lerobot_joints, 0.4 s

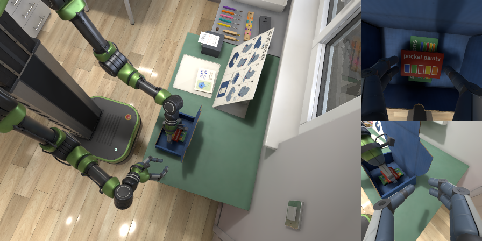R joints 20 6 98 60 -111 15, 570 -200 925, 66 53 -53, 71 -67 20, 27, tips 0 -23 146, 12 22 147, -12 22 147. L joints -19 16 78 37 -77 98, 571 -3 798, 16 0 -99, -7 -100 -1, 92, tips 0 55 145, 12 -54 147, -12 -54 147. Torso joints 644. Base. Camera 646 -285 1995, -5 28 -96, 96 29 3
{"right_j1.pos": 20.3, "right_j2.pos": 5.8, "right_j3.pos": 97.6, "right_j4.pos": 60.0, "right_j5.pos": -111.5, "right_j6.pos": 15.3, "right_grip.pos": 22, "right_thumb_x.pos": 0.0, "right_thumb_y.pos": -23.0, "right_thumb_z.pos": 145.7, "right_index_x.pos": 11.5, "right_index_y.pos": 21.5, "right_index_z.pos": 146.6, "right_middle_x.pos": -11.5, "right_middle_y.pos": 21.8, "right_middle_z.pos": 146.6, "left_j1.pos": -18.5, "left_j2.pos": 15.9, "left_j3.pos": 77.9, "left_j4.pos": 36.6, "left_j5.pos": -76.9, "left_j6.pos": 98.2, "left_grip.pos": 73, "left_thumb_x.pos": 0.0, "left_thumb_y.pos": 55.1, "left_thumb_z.pos": 145.5, "left_index_x.pos": 11.5, "left_index_y.pos": -54.5, "left_index_z.pos": 146.6, "left_middle_x.pos": -11.5, "left_middle_y.pos": -54.4, "left_middle_z.pos": 146.6, "t1.pos": 644.0, "forward.pos": 0.0, "left.pos": 0.0, "turn_left.pos": 0.0}

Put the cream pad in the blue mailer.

{"right_j1.pos": 20.3, "right_j2.pos": 5.8, "right_j3.pos": 97.6, "right_j4.pos": 60.0, "right_j5.pos": -111.5, "right_j6.pos": 15.3, "right_grip.pos": 22, "right_thumb_x.pos": 0.0, "right_thumb_y.pos": -23.6, "right_thumb_z.pos": 145.7, "right_index_x.pos": 11.5, "right_index_y.pos": 21.9, "right_index_z.pos": 146.7, "right_middle_x.pos": -11.5, "right_middle_y.pos": 21.5, "right_middle_z.pos": 146.2, "left_j1.pos": -18.5, "left_j2.pos": 15.8, "left_j3.pos": 81.8, "left_j4.pos": 36.1, "left_j5.pos": -80.0, "left_j6.pos": 100.5, "left_grip.pos": 74, "left_thumb_x.pos": 0.0, "left_thumb_y.pos": 57.3, "left_thumb_z.pos": 145.5, "left_index_x.pos": 11.5, "left_index_y.pos": -56.4, "left_index_z.pos": 146.6, "left_middle_x.pos": -11.5, "left_middle_y.pos": -56.2, "left_middle_z.pos": 146.5, "t1.pos": 644.0, "forward.pos": 0.0, "left.pos": -0.1, "turn_left.pos": 0.0}
